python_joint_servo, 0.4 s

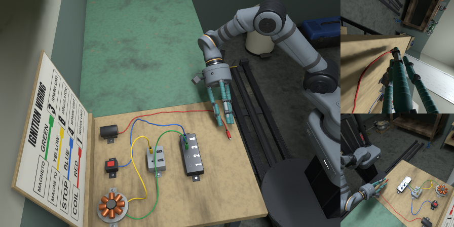R joints 73 -43 41 95 14 106 33, 448 -91 41, -3 87 -50, -87 22 43, 33. Torso joints 579. Base. Camera 693 508 870, -5 -63 -78, -99 14 -5
arm.servo_j([1.270, -0.755, 0.712, 1.655, 0.247, 1.854, 0.576])
arm.gripper.move(0.033)
torso.move(0.579)
base.move(0.000, 0.000, 0.000)

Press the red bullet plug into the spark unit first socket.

arm.servo_j([1.264, -0.794, 0.712, 1.746, 0.343, 1.735, 0.581])
arm.gripper.move(0.026)
